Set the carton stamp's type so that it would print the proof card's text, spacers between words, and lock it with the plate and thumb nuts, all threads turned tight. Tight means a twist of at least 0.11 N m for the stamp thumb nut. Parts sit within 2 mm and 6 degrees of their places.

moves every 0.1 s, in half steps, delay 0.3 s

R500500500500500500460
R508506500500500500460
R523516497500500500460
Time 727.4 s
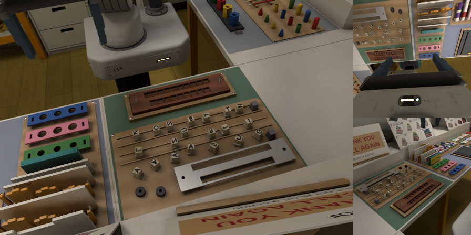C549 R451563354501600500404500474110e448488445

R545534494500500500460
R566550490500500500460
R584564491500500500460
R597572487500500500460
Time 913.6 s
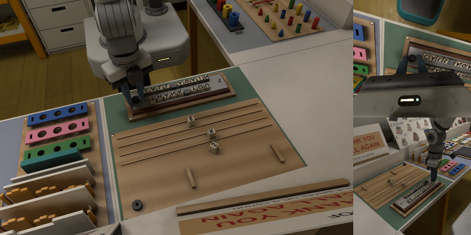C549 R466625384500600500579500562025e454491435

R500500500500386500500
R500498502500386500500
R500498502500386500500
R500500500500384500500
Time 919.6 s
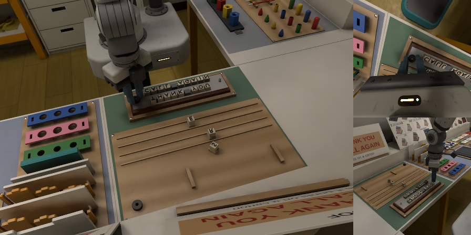C549 R466625384500600500576500565020e454491435

hold
R500500500500500500512
hold
hold
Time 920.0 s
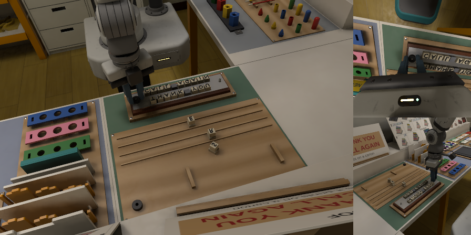C549 R466626384500600500587500549020e454491435

hold
R498492500
R498480500
R501472494500494500500
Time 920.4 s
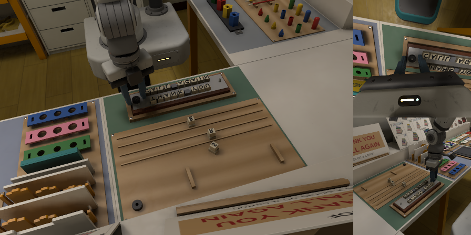C549 R466626384500600500587500549032e454491435

R504474484500482500500
R504480466500462500500
R503488451500442498500
R507494436500426498500
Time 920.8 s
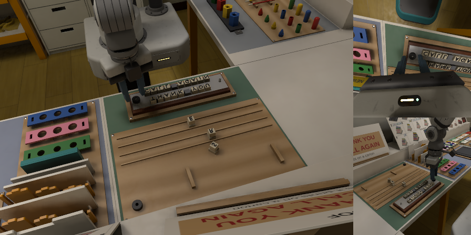C549 R466621383500600500584500554032e453490439

R509498424500414500500
R508498420500406500500
R509500418500404500500
R509500418500404500500
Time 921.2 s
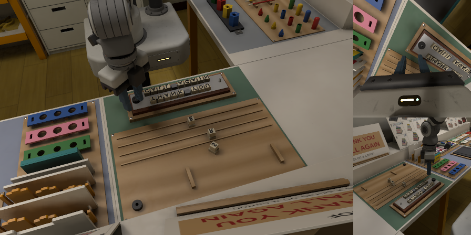C549 R467619370501600500546500589032e454492431

R509502418500404500500
R509500418498404500500
R509500418498404500500
R508500420500404500500
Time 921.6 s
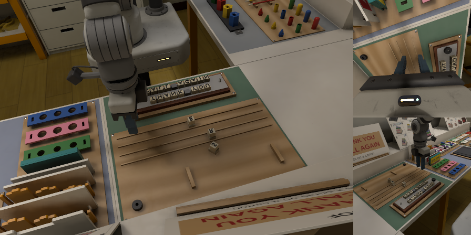C549 R469619354500600501485499599032e456496421

R509502418500404500500
R509502418498404500500
R509502418498404500500
R507504424500410500500
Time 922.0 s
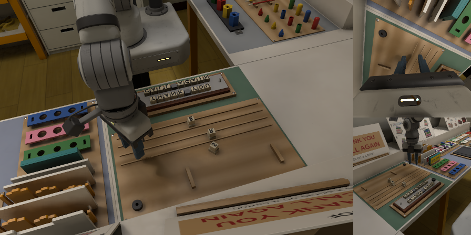C549 R470619334500600501419500558032e458504406

R507508434500420500500
R506512448498436500500
R504514464498456500500
R503514478500474500500
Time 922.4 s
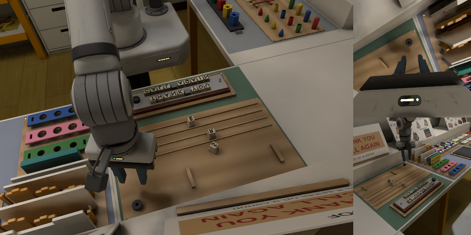C549 R472619320500600501400500503032e459511398

R502510490
R500508498
hold
R500502502
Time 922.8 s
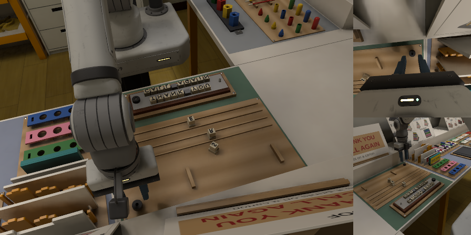C549 R473622313500600501403500474032e460517391

hold
hold
R500500500
hold
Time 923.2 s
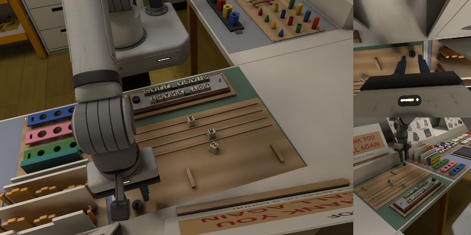C549 R473623313500600500403500474032e460518391

R500506500
R500516500
R500524500
R500526500
R500522500
R500516500
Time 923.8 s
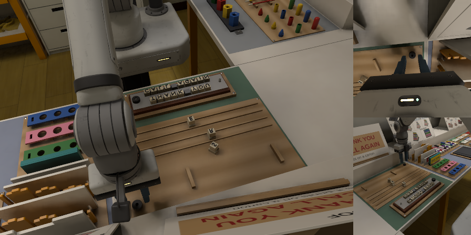C549 R473626312500600500403500474032e460519390

R500508500
R500502502
hold
hold
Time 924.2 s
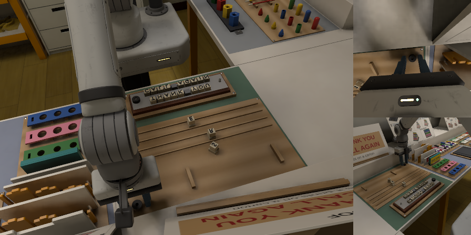C549 R473630312500600500403500474032e460520388

R500500500
R500500500500500500468
hold
hold
hold
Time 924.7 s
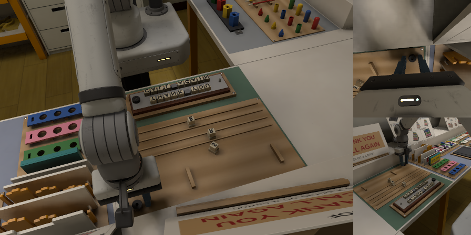C549 R473630313500600500403500474032e460520388

hold
hold
R500486500
R500464500
R503452507500492500500
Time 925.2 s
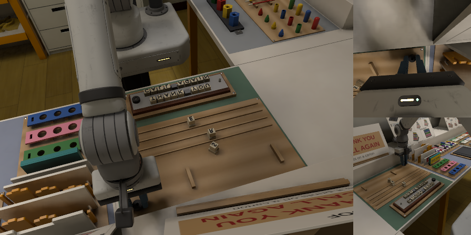C549 R473630313500600500403500474019e460520388

R509454516500482500500
R518464531500464500500
R528476549500446500500
R537486564500430500500
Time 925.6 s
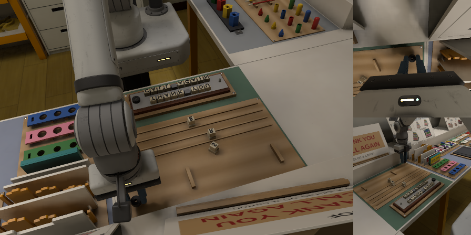C549 R473624313500600500404500472019e460518391

R543492573500416498500
R543496580502410498500
R545498582502408500500
R547498581500408500500
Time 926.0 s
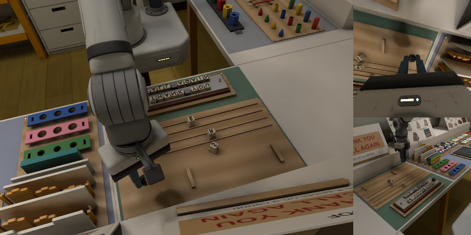C549 R480618325500600500426500433019e463509402

R547498581500408500500
R545498582502408500500
R545500582502408500500
R545500580500408498500
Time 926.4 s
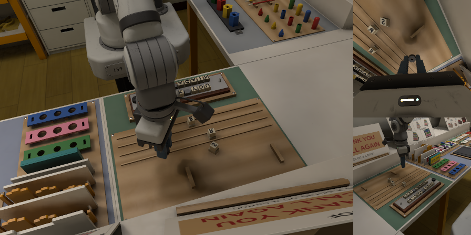C549 R490618342500600500485500401019e466502412

R545498580500408498500
R545498582502408498500
R547500581502408500500
R547500581500410500500
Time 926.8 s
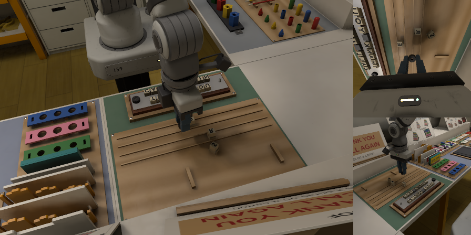C549 R498618357500600500544500410019e468499419

R545500582500410498500
R545500582500408498500
R545500580500408498500
R542502575500414500500
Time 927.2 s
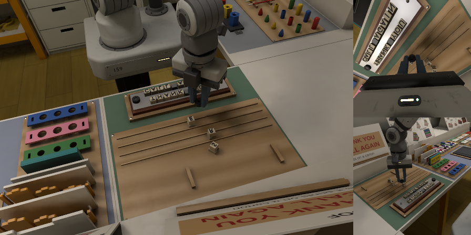C549 R510618376500600500594500465019e471495431

R538502566500424500500
R531506552502440500500
R521508536502458498500
R512508521502476498500
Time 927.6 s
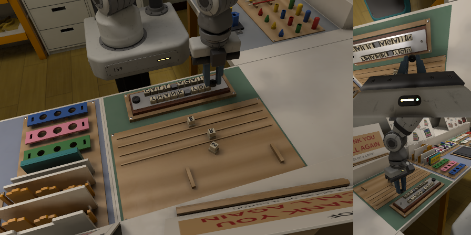C549 R518619391500600499597500523019e473493437

R504508509
R502508502500498500500
hold
R500502500
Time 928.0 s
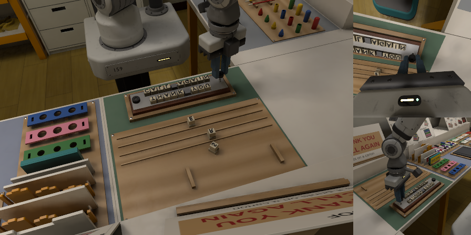C549 R523620400501600500584499555019e475493439

hold
hold
hold
R500504500
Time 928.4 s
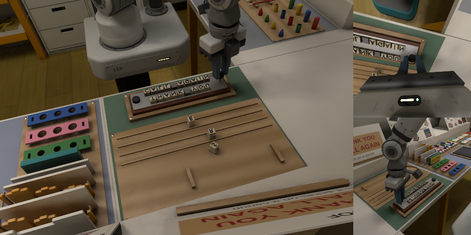C549 R523621400501600500584499555019e476494439

R500508500
R500510500
R500508500
R500506500
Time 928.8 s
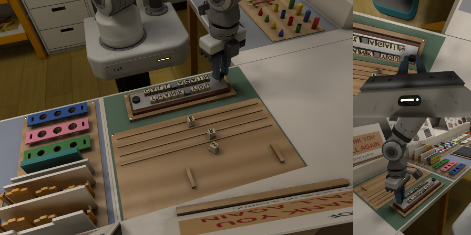C549 R523622400501600500584499555019e476494439

R500506500
R500506500
R500504500
hold
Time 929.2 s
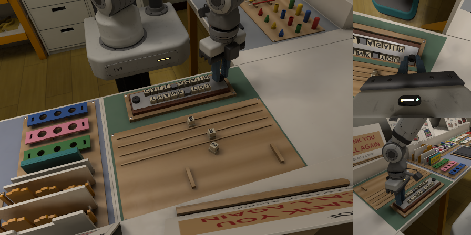C549 R523624400501600500584499555019e477495438

hold
R500500498500506500500
R500500498500516500500
R500500498500542500500
R500500498500568500500
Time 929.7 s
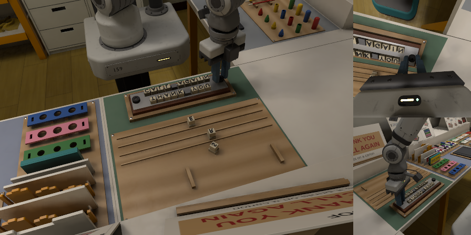C549 R523624400500600500584499554019e478495437

R500500498500592500500
R500500498500608500500
R500500498500616500500
R500500500500612500500
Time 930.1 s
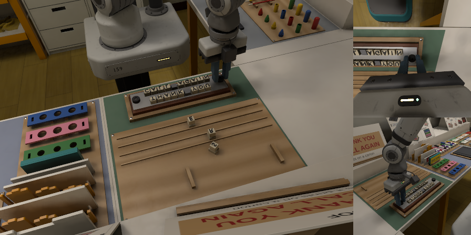C549 R523624400500600500596499529019e478495437

R500500500500584500500
R500500500500556500500
R500500500500542500500
R500500500500538500500
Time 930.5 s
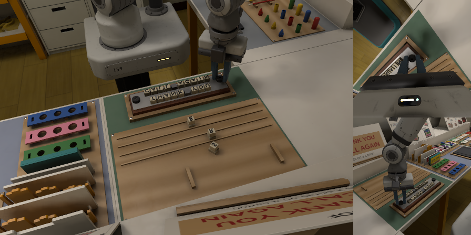C549 R523624400501600500587500451019e478495437

R500500500500538500500
R500500500500542500500
R500500500500568500500
R500500500500598500500
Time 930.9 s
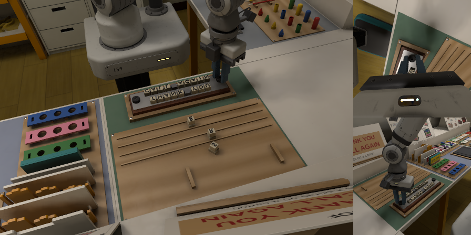C549 R523624400501600500561500421019e478495437

R500500500500612500500
R500500500500614500500
R500500500500614500500
R500500500500610500500
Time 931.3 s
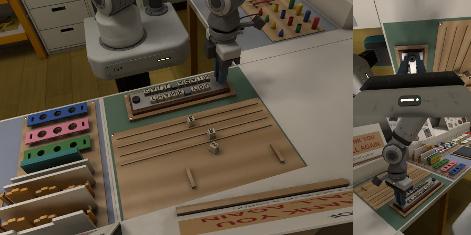C549 R523624400501600500519500402019e478495437

R500500500500584500500
R500500500500554500500
R500500500500540500500
R500500500500538500500
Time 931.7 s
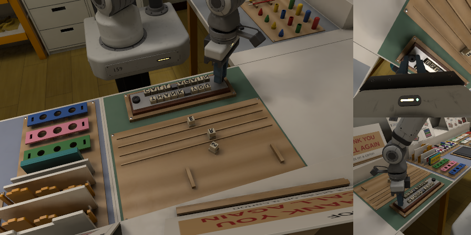C549 R523624400500600500434500425019e478495437

R500500500500538500500
R500500500500544500500
R500500500500570500500
R500500500500598500500
